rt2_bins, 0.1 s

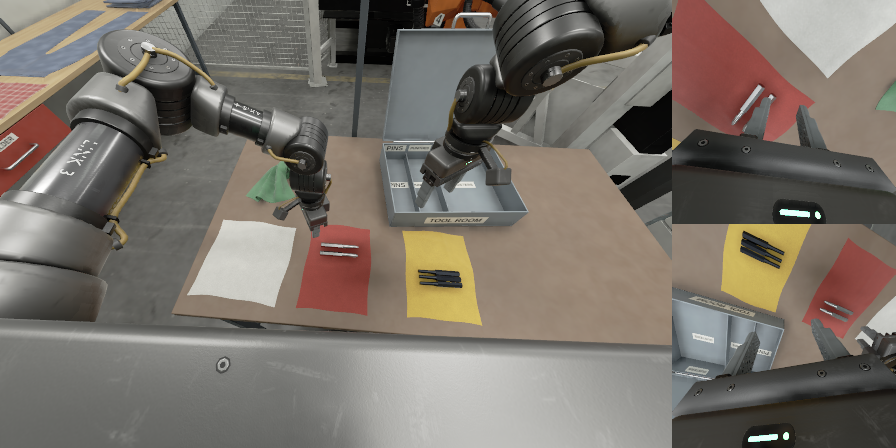R 442 -200 1111, 0 0 -100, -54 84 0, 73. L 462 82 920, -3 4 -100, 91 42 -1, 37. Base. Head 2 58. Camera 119 2 1493, 53 2 -85, 4 -100 0

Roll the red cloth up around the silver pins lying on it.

0 131 136 116 128 127 142 104 131 128 126 127 129 120 176 128 128 128 128 128
